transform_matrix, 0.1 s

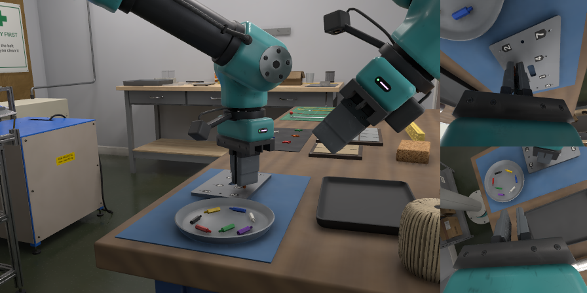R 695 -172 131, -13 68 -73, 99 14 -5, 14. L 768 9 28, -1 0 -100, 32 95 -1, 5. Camera 249 -349 224, 77 60 -22, 62 -79 -2
right matrix: -0.066 0.990 -0.127 0.695 0.725 0.135 0.675 -0.172 0.685 -0.047 -0.727 0.131; gripper: 0.014
left matrix: -0.948 0.319 -0.006 0.768 0.319 0.948 -0.004 0.009 0.004 -0.006 -1.000 0.028; gripper: 0.005

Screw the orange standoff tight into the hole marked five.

left matrix: -0.961 0.276 -0.007 0.768 0.276 0.961 0.000 0.009 0.007 -0.002 -1.000 0.029; gripper: 0.004
